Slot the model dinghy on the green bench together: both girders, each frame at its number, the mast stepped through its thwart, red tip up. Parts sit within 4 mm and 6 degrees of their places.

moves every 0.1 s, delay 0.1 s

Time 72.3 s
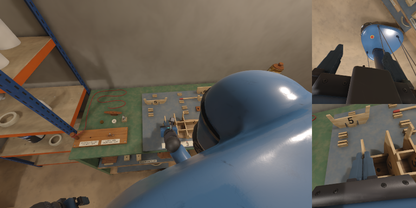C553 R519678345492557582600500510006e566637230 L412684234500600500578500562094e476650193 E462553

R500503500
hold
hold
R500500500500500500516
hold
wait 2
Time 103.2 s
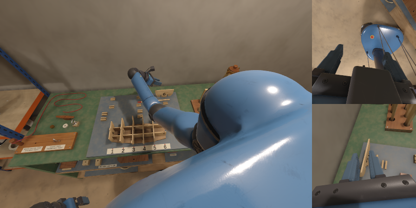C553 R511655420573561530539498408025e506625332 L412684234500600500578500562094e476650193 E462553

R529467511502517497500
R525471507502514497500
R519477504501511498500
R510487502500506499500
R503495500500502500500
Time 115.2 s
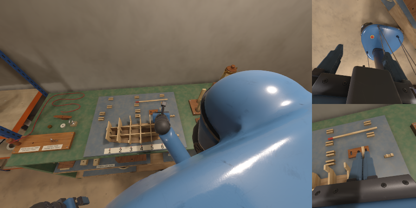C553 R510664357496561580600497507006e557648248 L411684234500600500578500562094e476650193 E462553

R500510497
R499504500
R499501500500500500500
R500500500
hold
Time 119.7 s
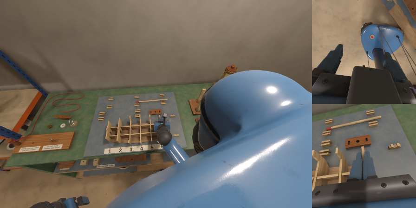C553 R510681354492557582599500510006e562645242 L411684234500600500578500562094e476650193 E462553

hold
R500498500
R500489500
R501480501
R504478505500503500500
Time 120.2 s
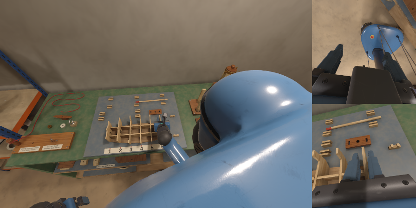C553 R510679354492557582599500510022e562645242 L411684234500600500578500562094e476650193 E462553

R507481510499506500514
R514486519499510500500
R522490527499514499527
R526494530498516499500
R528496529498516500532
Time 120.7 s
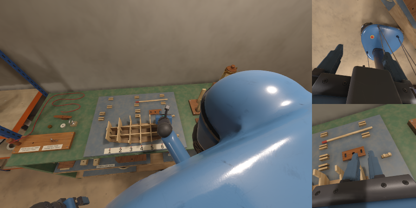C553 R516670362504558581600500496030e555648247 L411684234500600500578500562094e476650193 E462553

R530496527499516500500
R531494524499516500500
R526494519499513500500
R519495513499509500500
R510497506499505500500
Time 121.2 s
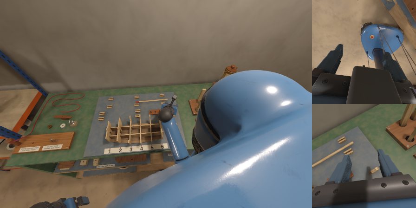C553 R531667376526560575595500468062e544653260 L411684234500600500578500562094e476650193 E462553

hold
hold
hold
R500500500
hold
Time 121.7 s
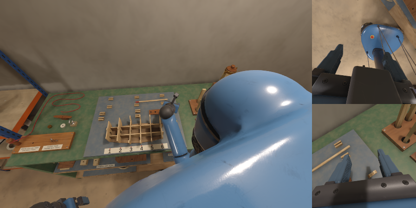C553 R534667378529561574593499464062e543653263 L411684234500600500578500562094e476650193 E462553

B502503500
B506510500
B511517500
B516524500
B520530500
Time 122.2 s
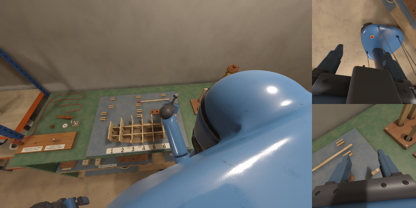C553 R533667378529561574593500464062e542653262 L411684234499600500578501562094e476650193 E462553

B524536499
B527541499
B530545500
B532549500
B535553500
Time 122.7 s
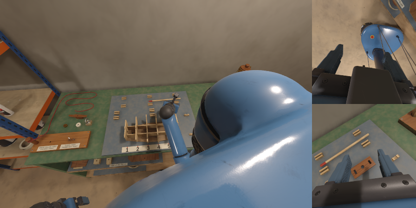C553 R533667378529561574593499464062e545653263 L411684234500600500578500562094e479650193 E462553

B537555499
B538557499
B538558500
B538559500
B538558500
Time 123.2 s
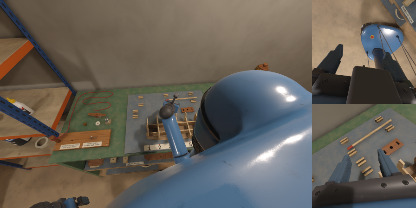C553 R534667378529561574593499464062e547653263 L412685234500600500578500562094e480650193 E462553

B537556499
B536553500
B534551500
B531547500
B528542499
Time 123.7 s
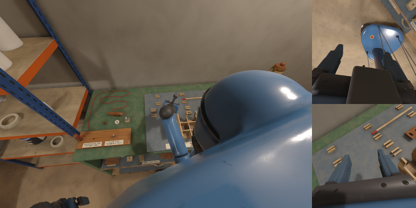C553 R534667378529561574593499464062e546653263 L412685234500600500578500562094e480650193 E462553

B525537499
B521532500
B517526500
B513520500
B508513500
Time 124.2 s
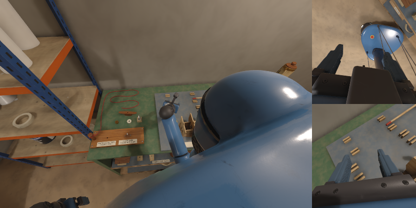C553 R534667378529561574593499464062e545653263 L412685234500600500578500562094e478650193 E462553

B504506500
hold
hold
hold
hold
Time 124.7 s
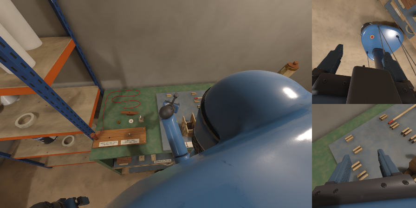C553 R533667378529561574593499464062e542653262 L411684234500600500578500562094e475650193 E462553

hold
R509505507500505500500 B500500500
R522512514500510500500
R534517519499514500500
R542519522499517501500
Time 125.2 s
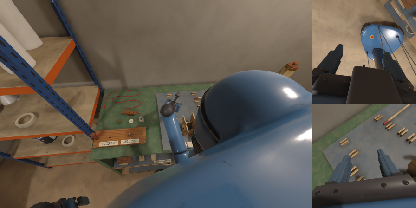C553 R540670382536561570589499455062e542653266 L412685234500600500578500562094e476650193 E462553

R546518522500519501500
R547516519500519500500
R550515515500519499500
R552514513500519499500
R553512510500519499500
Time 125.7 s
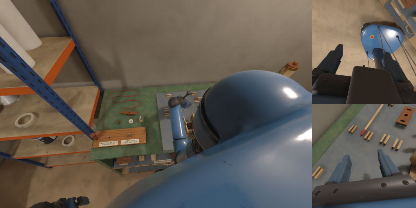C553 R569681394560562551566499424062e538653284 L412684234500600500578500562094e476650193 E462553

R555511508501519499500
R555510505501518499500
R555508501501517499500
R555506498501517499500
R555505495500517498500
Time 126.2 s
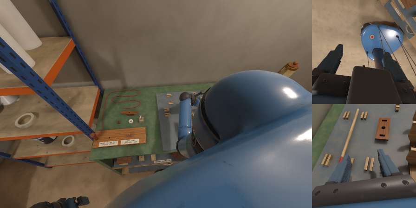C553 R596686396573560532540500408062e541651297 L411684233500600500578500562094e476650193 E462553

R554504492500517498500
R551503490501516498500
R541501490501512499500
R529500492500509499500
R515500495
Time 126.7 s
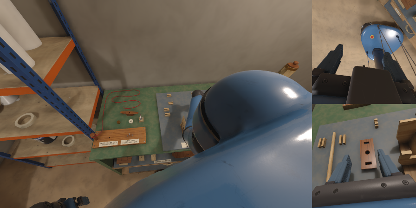C553 R622687392581558511513500401062e549646309 L411684233500600500578500562094e476650193 E462553

hold
hold
R499499500
hold
hold
R507506501
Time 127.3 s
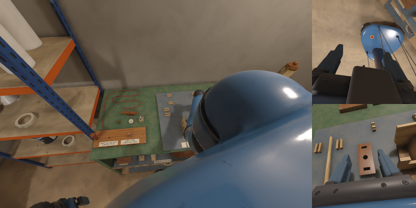C553 R624687391581557509511500401062e551645311 L412684234500600500578500562094e476650193 E462553

R514513501501500500500
R517517501
R516518502
R509518501
R503516500
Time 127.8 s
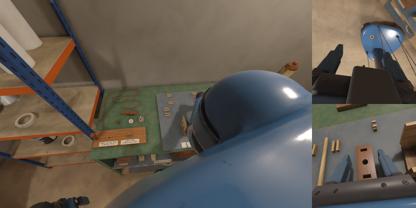C553 R631694392581557509511500401062e554643314 L411684234500600500578500562094e476650193 E462553

R500510500
hold
hold
R500499499500500500460
R500500499500500500460
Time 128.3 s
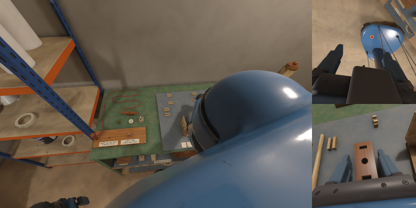C553 R632699392581557509511500401062e555642316 L412684234500600500578500562094e476650193 E462553

R500500500500500500460
hold
R500499500500500500460
R500500500500500500490
R500500500500501500490
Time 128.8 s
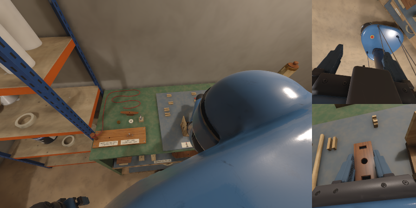C553 R632699392581557509511500401044e555642316 L411684234500600500578500562094e476650193 E462553

R500500500500500500490
hold
hold
hold
hold
R500488499
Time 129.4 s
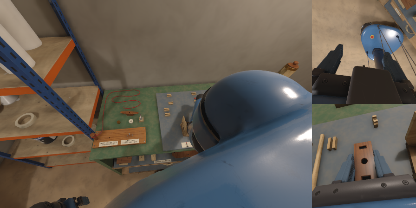C553 R632699392581557509511500401044e555642316 L411684234500600500578500562094e476650193 E462553

R500476500
R496468504500499498500
R491465507499498496500
R484460509498498494500
R478457510498497493500
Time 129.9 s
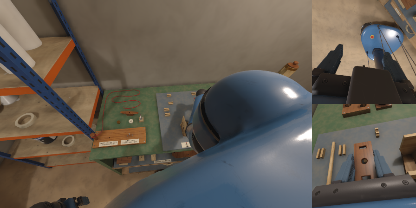C553 R629684394583554510513499401044e553643314 L411684234500600500578500562094e476650193 E462553

R474456508499497493500
R471456505499497493500
R469458501500497494500
R467460497500498494500
R466462493500499495500
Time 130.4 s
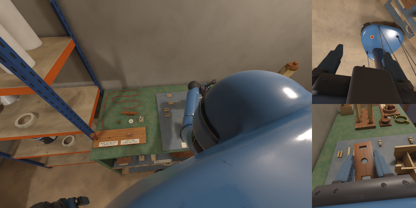C553 R613661397588544515519496402044e546646311 L411684234500600500578500562094e476650193 E462553

R464465489501499496500
R463468485501499497500
R462472481501500498500
R462476477502500499500
R462481472502500500500
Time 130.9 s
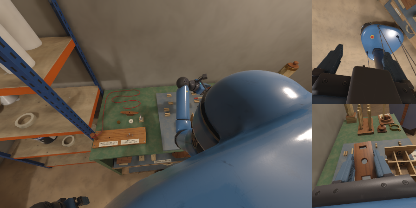C553 R591642387590539518521497402044e538649303 L411684234500600500578500562094e476650193 E462553

R462488468502500502500
R463495465502500503500
R466505463502501505500
R470514462501502506500
R475524463500502507500
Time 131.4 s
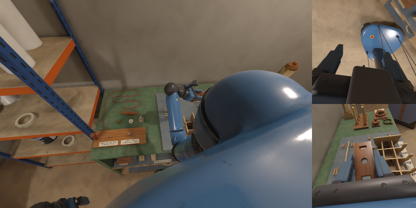C553 R573640370588543519521502402044e535652291 L412684234500600500578500562094e476650193 E462553

R479533464500502507500
R485540467499504507500
R490544470498505506500
R495544472497505505500
R498541475497504505500
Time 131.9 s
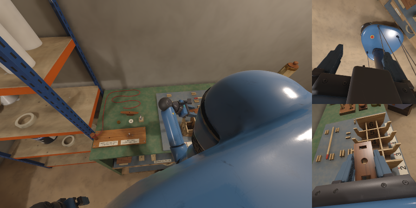C553 R564662350583554512514502401044e540654271 L411684234500600500578500562094e476650193 E462553

R499534483498503504500
R499525490499502502500
R499513496
R500504499
hold
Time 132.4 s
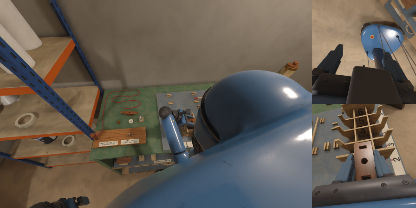C553 R564673345582557509510500401044e541653265 L411684234500600500578500562094e476650193 E462553

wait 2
R500500500
R500501500
R500503500
R500505499
R500506499
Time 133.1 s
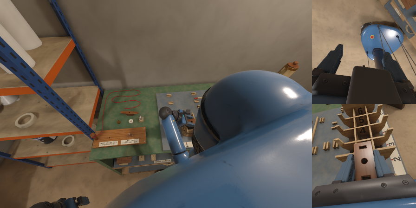C553 R564674345582557509511500401044e541653265 L411684234500600500578500562094e476650193 E462553

R500505500
R500505500499500500500
R500505500
R500504500500500500500
hold
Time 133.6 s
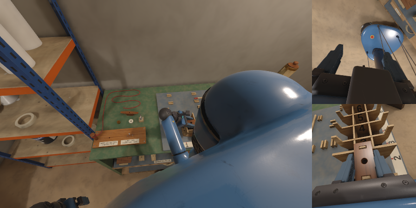C553 R564677345582557508510499401044e541653265 L411684234500600500578500562094e476650193 E462553

hold
R501501500500500500514
hold
hold
hold
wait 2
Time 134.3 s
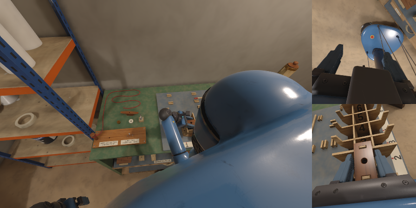C553 R564678345581557509510500401056e542653265 L412684234500600500578500562094e476650193 E462553

R500497500
R499487500
R499478502
R497477511501498500500
R493481522501497500493
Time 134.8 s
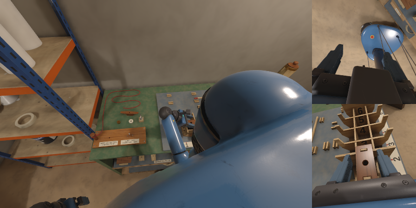C553 R564673345581557509511500401058e541653266 L411684234500600500578500562094e476650193 E462553

R486490534501497502500
R480499544501497504486
R477506549500498505500
R475509549500498506483
R473510547500498506500
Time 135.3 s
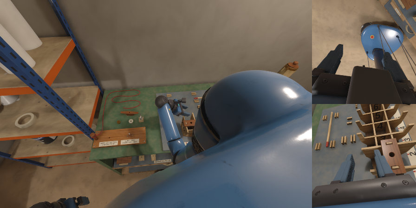C553 R555669364578561513515502401044e535653284 L411684234500600500578500562094e476650193 E462553

R472511546499499507492
R471510546499500507500
R470508546499500508497
R468506545499500509500
R466504543498501509500
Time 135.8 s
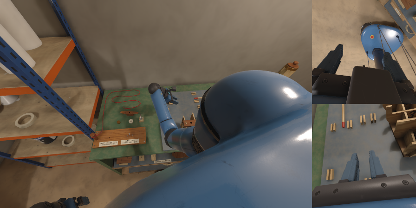C553 R539674390570570513516502401026e526646309 L411684234500600500578500562094e476650193 E462553

R465500541498501509500
R466495537498501509500
R473492529498501507500
R482491519499501505500
R491494509
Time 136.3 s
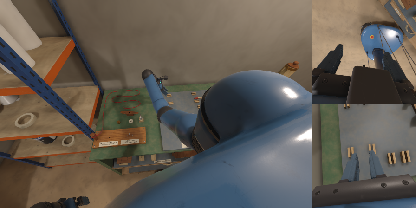C553 R522673411559580508513500401026e516630331 L412684233500600500578500562094e476650193 E462553

hold
hold
hold
hold
B498497500
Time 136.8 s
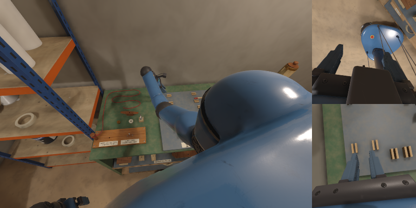C553 R519672413557582507513500401026e515627334 L411684234500600500578500562094e476650193 E462553

B495493500
B492488500
B489483500
B486478500
B483475500
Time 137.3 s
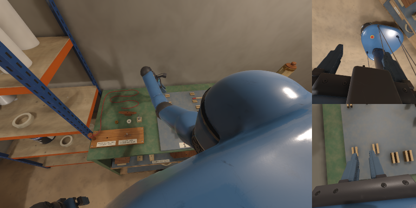C553 R520672413557582507513500401026e516627334 L412685234500600500578500562094e477650193 E462553

B481472500
B479468500
B477465500
B475463500
B474461500
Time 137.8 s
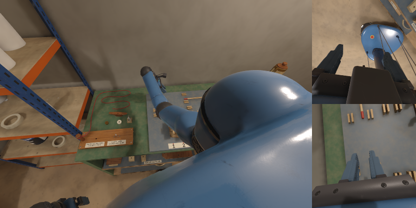C553 R520672413557582507513500401026e516627334 L412685234500600500578500562094e477650193 E462553

B473458500
B472458500
B472458500
B472458500
B472458501
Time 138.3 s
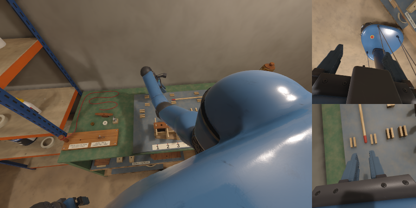C553 R519672413557582507513500401026e515627334 L411684233500600500578500562094e476650193 E462553

B473459501
B474461500
B476463499
B477466500
B479469500
